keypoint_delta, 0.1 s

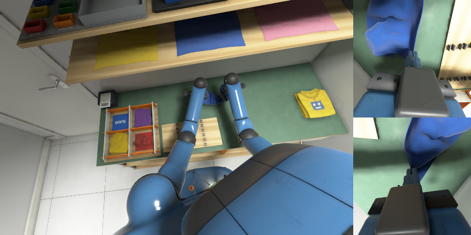R 212 976 519, 0 100 0, -36 0 93, 2. L 46 986 510, 0 100 0, -20 0 -98, 2. Base. Camera 1044, -10 92 38, 99 11 0

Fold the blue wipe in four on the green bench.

R500475499502501496499501505 L500476499499499496501499505 B500500500
